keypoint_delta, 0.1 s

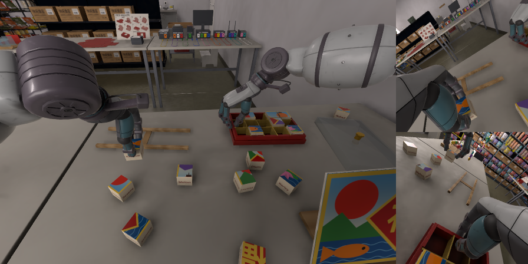R 137 389 529, 0 100 1, -100 0 2, 3, tips 21 45 153, 30 67 154, 6 69 154. L -177 310 333, 0 100 0, 13 0 -99, 40, tips 20 -28 153, 30 -88 154, 5 -88 154. Base. Camera 430, 0 63 77, 100 0 0

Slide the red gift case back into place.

R468499488495500500504500499t502520493i499489496m500494497 L499500500499500514503500485t500490498i500506499m500503499
